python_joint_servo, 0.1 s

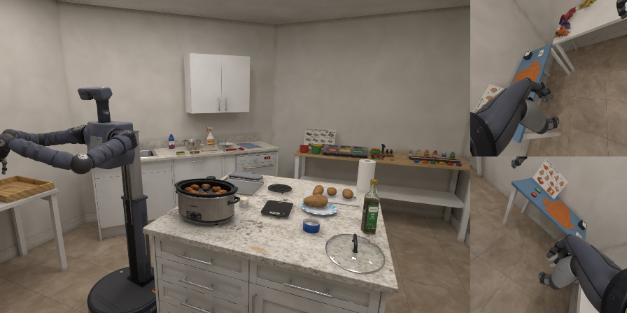R joints 64 69 -53 117 69 -73 30, 519 -292 288, 0 -1 -100, 97 26 0, 22, tips 15 21 124, 15 73 126, 7 43 74, -10 40 66, -21 39 59. L joints 78 18 -58 76 66 -76 7, 650 22 315, 0 0 -100, -74 67 0, 40, tips 15 -19 124, 24 -74 125, 7 -74 125, -10 -40 66, -21 -39 59. Torso joints 864. Base. Camera 1041 1578 715, -82 -52 -22, -54 84 0
right.servo_j([1.111, 1.202, -0.928, 2.038, 1.200, -1.269, 0.520])
right.gripper.move(0.022)
right.move_thumb(0.015, 0.021, 0.124)
right.move_index(0.015, 0.073, 0.126)
right.move_middle(0.007, 0.043, 0.074)
right.move_ring(-0.010, 0.040, 0.066)
right.move_little(-0.021, 0.039, 0.059)
left.servo_j([1.353, 0.320, -1.020, 1.319, 1.143, -1.327, 0.123])
left.gripper.move(0.040)
left.move_thumb(0.015, -0.019, 0.124)
left.move_index(0.024, -0.074, 0.125)
left.move_middle(0.007, -0.074, 0.125)
left.move_ring(-0.010, -0.040, 0.066)
left.move_little(-0.021, -0.039, 0.059)
torso.move(0.864)
base.move(0.000, 0.000, 0.000)

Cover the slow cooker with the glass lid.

right.servo_j([1.112, 1.199, -0.928, 2.037, 1.199, -1.271, 0.521])
right.move_middle(0.007, 0.043, 0.075)
right.move_little(-0.022, 0.039, 0.059)
left.servo_j([1.352, 0.321, -1.019, 1.318, 1.145, -1.326, 0.121])
left.move_index(0.024, -0.074, 0.126)
left.move_middle(0.006, -0.075, 0.125)
base.move(0.016, 0.000, 0.023)
